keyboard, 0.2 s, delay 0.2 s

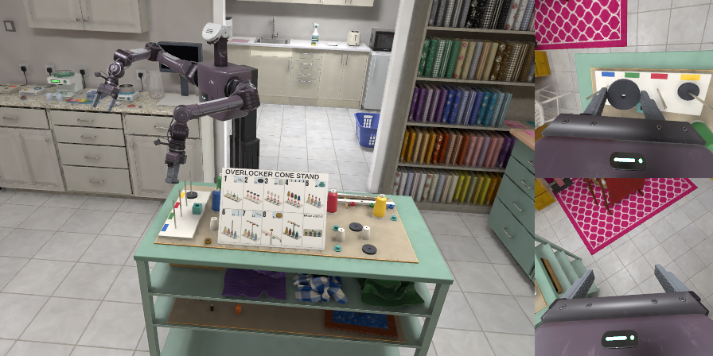R -835 648 1972, -32 82 -48, -83 0 55, 110. L -380 800 1497, -17 96 -22, 15 25 96, 59. Base. Camera 1808, 2 46 89, 100 -4 0

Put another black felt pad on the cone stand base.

L> d13 f6 s5 i5 e2 l4 x2
